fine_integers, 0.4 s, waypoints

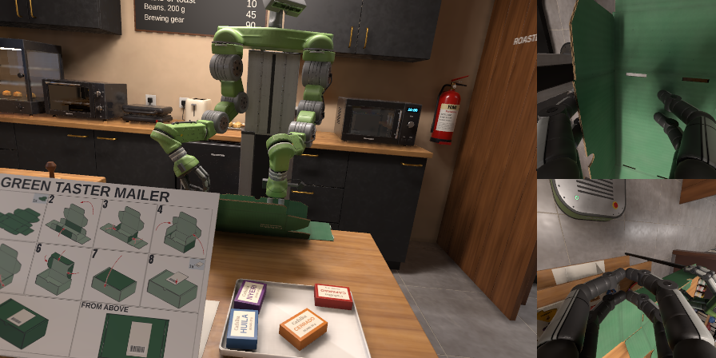R 423 -203 836, -1 59 -81, -1 81 59, 0, tips 19 -8 146, 18 5 146, -18 5 146, -18 -8 146. L 514 72 810, -25 0 -97, 97 1 -25, 85, tips 19 51 147, 18 -50 147, -18 -51 147, -18 50 146. Base. Camera 1579 86 1243, -96 -4 -28, -6 100 8
42315,-20349,83576,184,-29840,-9735,0,1865,-763,14585,1842,536,14634,-1842,506,14554,-1842,-803,14607,51406,7230,80958,-20802,-21014,2639,8504,1853,5074,14667,1842,-5030,14661,-1842,-5053,14699,-1842,5024,14634,0,0,0

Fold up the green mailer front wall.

47546,-17147,81919,193,-29883,-9604,0,1866,-509,14436,1842,162,14482,-1842,96,14445,-1842,-327,14467,50793,7299,79867,-20558,-20771,3085,8185,1853,4796,14737,1842,-4976,14665,-1842,-4911,14729,-1842,5480,14655,14,-40,-3
